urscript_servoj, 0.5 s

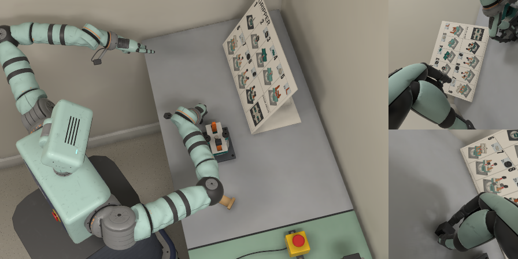R joints 77 27 -74 89 63 -78 87, 537 42 20, 0 0 -100, 94 35 0, 8, tips 13 25 105, 13 53 106, 5 37 62. L joints 35 104 -23 127 91 -36 9, 478 302 223, 45 8 -89, -63 73 -26, 61, tips 13 11 103, 13 -89 104, 5 -37 63. Torso joints 246. Base. Camera 74 -784 1838, 21 40 -89, 81 -59 -7
servoj([1.3493, 0.4716, -1.2854, 1.5575, 1.0988, -1.3664, 1.5156]) # right
rq_move(231) # right
set_thumb([0.013, 0.025, 0.105]) # right
set_index([0.013, 0.053, 0.106]) # right
set_middle([0.005, 0.037, 0.062]) # right
servoj([0.6117, 1.8176, -0.3987, 2.2098, 1.5930, -0.6314, 0.1522]) # left
rq_move(63) # left
set_thumb([0.013, 0.011, 0.103]) # left
set_index([0.013, -0.089, 0.104]) # left
set_middle([0.005, -0.037, 0.063]) # left
set_torso([0.246])
set_base([0.000, 0.000, 0.0000])

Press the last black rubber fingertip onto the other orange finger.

rq_move(255) # right
set_thumb([0.014, 0.040, 0.101]) # right
set_index([0.015, 0.038, 0.101]) # right
set_middle([0.005, 0.037, 0.059]) # right
set_thumb([0.013, 0.010, 0.103]) # left
set_base([0.000, 0.000, -0.0004])
